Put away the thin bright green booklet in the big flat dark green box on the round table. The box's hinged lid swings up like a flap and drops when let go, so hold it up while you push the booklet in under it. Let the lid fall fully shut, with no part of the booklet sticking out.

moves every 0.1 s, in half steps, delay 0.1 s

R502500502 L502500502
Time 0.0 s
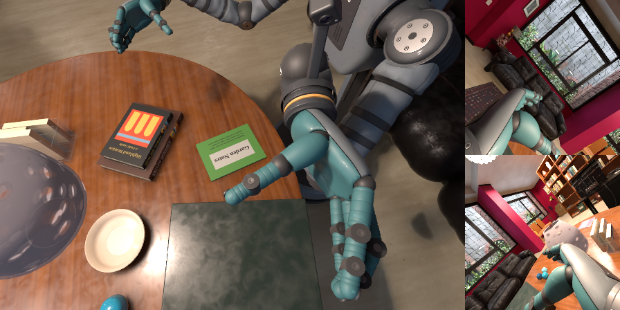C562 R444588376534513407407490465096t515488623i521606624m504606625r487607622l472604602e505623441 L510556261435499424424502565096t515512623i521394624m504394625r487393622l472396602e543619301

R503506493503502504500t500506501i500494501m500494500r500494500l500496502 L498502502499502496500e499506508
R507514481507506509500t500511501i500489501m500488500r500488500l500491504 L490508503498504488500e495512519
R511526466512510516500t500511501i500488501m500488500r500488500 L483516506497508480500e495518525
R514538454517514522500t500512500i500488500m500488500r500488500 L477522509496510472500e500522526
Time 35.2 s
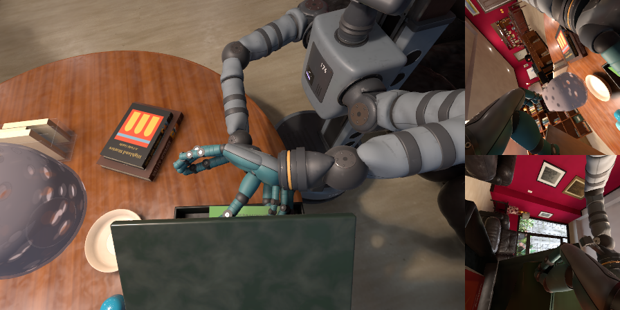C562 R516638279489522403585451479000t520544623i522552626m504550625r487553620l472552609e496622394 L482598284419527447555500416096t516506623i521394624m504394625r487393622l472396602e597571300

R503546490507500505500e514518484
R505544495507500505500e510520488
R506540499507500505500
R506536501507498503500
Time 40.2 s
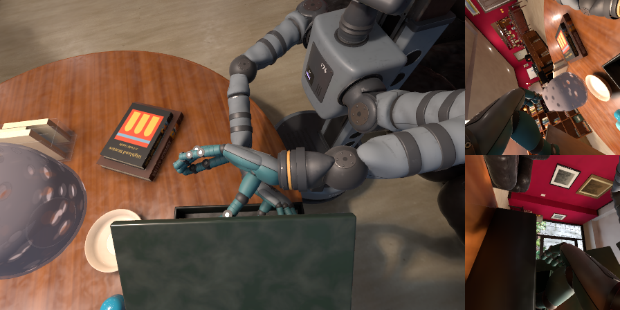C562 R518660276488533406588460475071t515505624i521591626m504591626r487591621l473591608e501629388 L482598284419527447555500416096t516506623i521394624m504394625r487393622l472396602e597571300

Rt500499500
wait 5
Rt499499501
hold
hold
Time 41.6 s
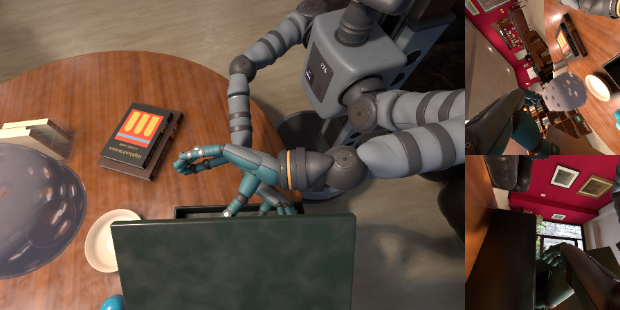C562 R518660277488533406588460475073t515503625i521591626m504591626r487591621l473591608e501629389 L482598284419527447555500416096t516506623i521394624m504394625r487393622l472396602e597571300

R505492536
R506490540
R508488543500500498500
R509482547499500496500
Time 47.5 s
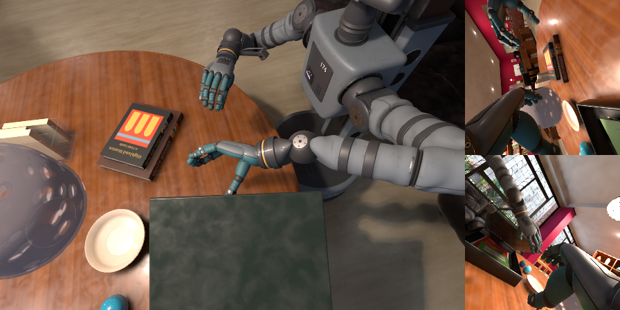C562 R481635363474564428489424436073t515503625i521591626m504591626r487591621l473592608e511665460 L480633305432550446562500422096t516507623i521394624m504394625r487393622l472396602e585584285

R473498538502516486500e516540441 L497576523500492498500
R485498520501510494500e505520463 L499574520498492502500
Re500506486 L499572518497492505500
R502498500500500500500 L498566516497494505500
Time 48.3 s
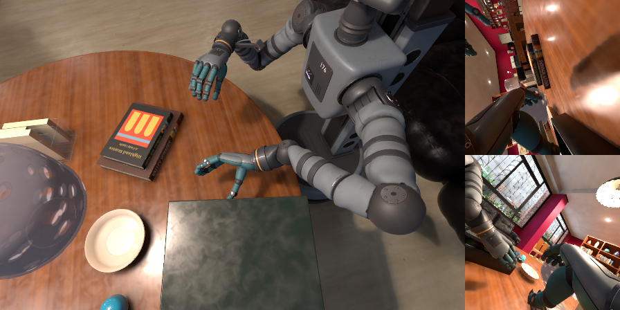C562 R476635370472567431476426437073t515503625i521591626m504591626r487591621l473592608e516674449 L479661311437547438570500429096t516507623i521394624m504394625r487393622l472396602e561602278

hold
Lt498501500
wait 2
L504500499t497501499
L504504499e493492505
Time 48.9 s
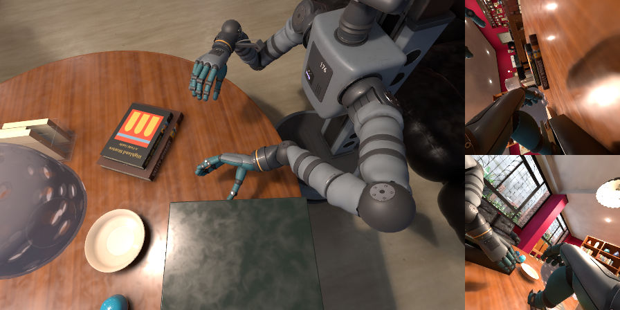C562 R476635370472567431476426437073t515503625i521591626m504591626r487591621l473592608e516674449 L479663312437546437571500429096t517507624i521394624m504394625r487393622l472396602e558602279

L504508499t497501499e491488505
L504510499e489494506
L504512499
L502514500
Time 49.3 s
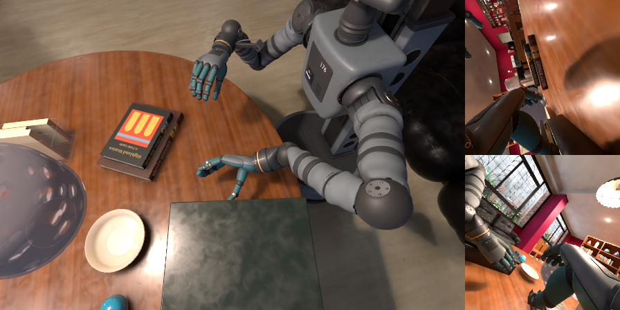C562 R476635370472567431476426437073t515503625i521591626m504591626r487591621l473592608e516674449 L480665312437546437571500429096t515506623i521394624m504394625r487393622l472396602e556601280

L500516502
L501514504t499502500e479498509
L501514508e475492512
L501510518t500502500e470494514
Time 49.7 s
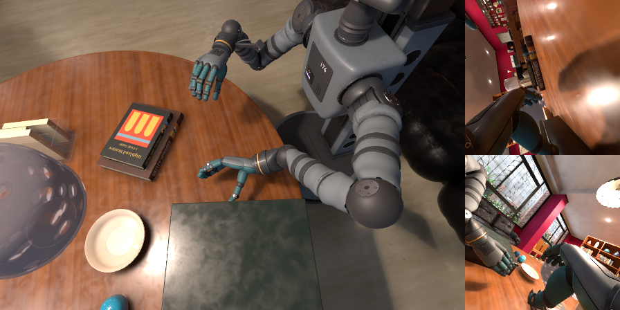C562 R476635370472567431476426437073t515503625i521591626m504591626r487591621l473592608e516674449 L480668312437546437571500429096t514507623i521394624m504394625r487393622l472396602e553602280

L497500533t501504500e461494522
L495486547504500499500t501504500e459488526
L496464543510500501500
L495444533519500503500
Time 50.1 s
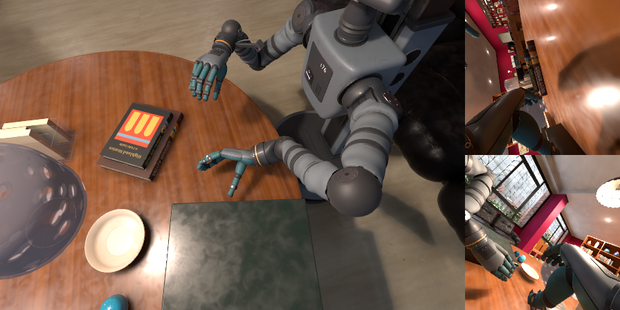C562 R476635370472567431476426437073t515503625i521591626m504591626r487591621l473592608e516674449 L479667320437548438571502429096t515512623i521394624m504394625r487393622l472396602e546600285

L493428523525500505500
L492422517527500504500
L494430513523502503500
L495448511517502504500
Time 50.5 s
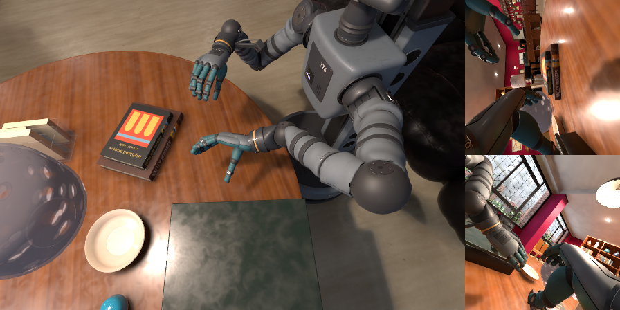C562 R476635370472567431476426437073t515503625i521591626m504591626r487591621l473592608e516674449 L477652325436556448571516431096t515512623i521394624m504394625r487393622l472396602e553593284

L499472504508500503500
L500492502
hold
hold
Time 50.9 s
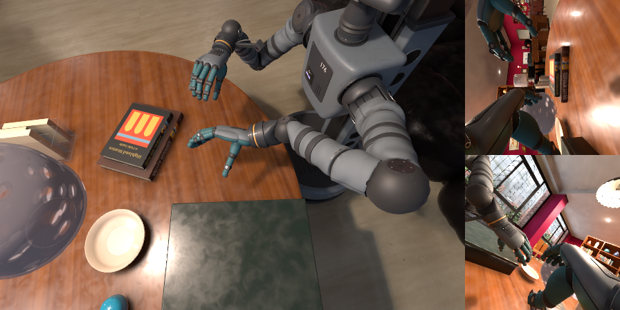C562 R476635370472567431476426437073t515503625i521591626m504591626r487591621l473592608e516674449 L476647326435558451570521432096t515512623i521394624m504394625r487393622l472396602e557591284

hold
hold
hold
hold
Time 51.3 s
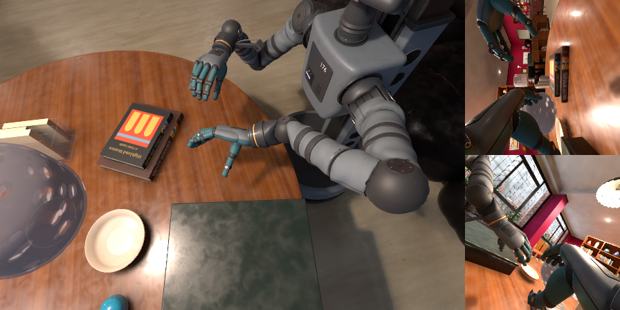C562 R476635370472567431476426437073t515503625i521591626m504591626r487591621l473592608e516674449 L476647326435558451570521432096t515512623i521394624m504394625r487393622l472396602e557591284

hold
hold
hold
hold
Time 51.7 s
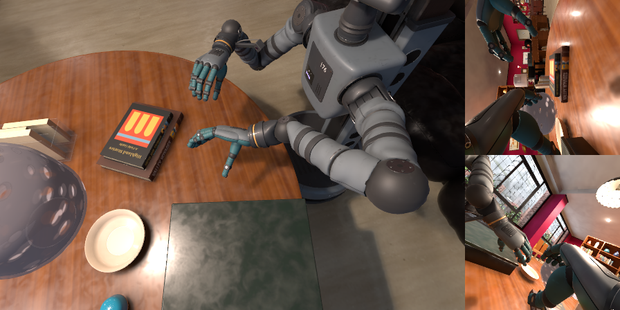C562 R476635370472567431476426437073t515503625i521591626m504591626r487591621l473592608e516674449 L476647326435558451570521432096t515512623i521394624m504394625r487393622l472396602e557591284

done
